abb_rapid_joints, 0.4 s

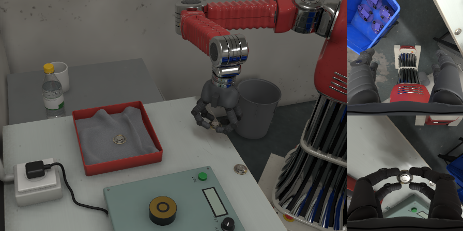R joints 91 64 -67 109 -91 103 132, 507 -347 58, 0 0 -100, -3 100 0, 17, tips 18 -17 130, 18 16 130, -18 15 131, -18 -16 131. L joints 122 20 -77 87 -72 110 -18, 520 55 249, 0 0 -100, 0 -100 0, 126, tips 18 74 147, 18 -74 147, -18 -74 147, -18 74 147. Torso joints 242. Camera 1306 -129 762, -71 -30 -64, -44 90 6
T_ROB_R: MoveAbsJ [90.8,63.8,-67.1,109.3,-91.1,103.2,132.3], vmax, fine, tool0;
T_ROB_R: g_MoveTo 16.8;
T_ROB_R: Set_thumb [18.1,-17.3,130.3];
T_ROB_R: Set_index [18.4,15.6,130.3];
T_ROB_R: Set_middle [-18.4,15.3,130.6];
T_ROB_R: Set_ring [-18.4,-15.8,130.8];
T_ROB_L: MoveAbsJ [121.9,20.0,-76.8,86.8,-71.9,109.8,-17.7], vmax, fine, tool0;
T_ROB_L: g_MoveTo 126.1;
T_ROB_L: Set_thumb [18.4,74.0,146.6];
T_ROB_L: Set_index [18.4,-74.0,146.6];
T_ROB_L: Set_middle [-18.4,-74.0,146.6];
T_ROB_L: Set_ring [-18.4,74.1,146.5];
Set_torso [242.2];

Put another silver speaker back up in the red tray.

T_ROB_R: MoveAbsJ [92.9,61.5,-66.7,93.5,-93.8,104.9,104.1], vmax, fine, tool0;
T_ROB_R: g_MoveTo 1.9;
T_ROB_R: Set_thumb [18.1,-12.6,127.9];
T_ROB_R: Set_index [18.4,7.6,126.5];
T_ROB_R: Set_middle [-18.4,7.6,126.9];
T_ROB_R: Set_ring [-18.4,-7.0,126.7];
